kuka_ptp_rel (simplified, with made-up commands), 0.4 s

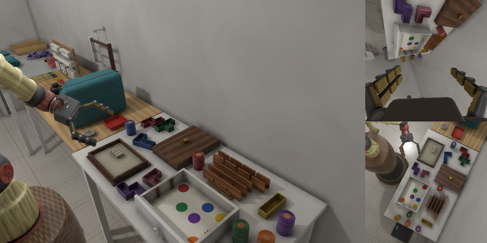R joints -46 -32 71 99 -63 76 -19, 424 59 340, 50 -73 -46, 86 38 34, 132. Torso joints 265. Base. Camera 13 -768 880, 60 61 -52, 68 -73 -6

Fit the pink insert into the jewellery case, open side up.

PTP_REL {A1 0.12, A2 -0.72, A3 -0.06, A4 0.72, A5 -0.08, A6 -0.15, A7 0.07}
SET_base({forward 45.3, left 64.0, turn_left 0.09})
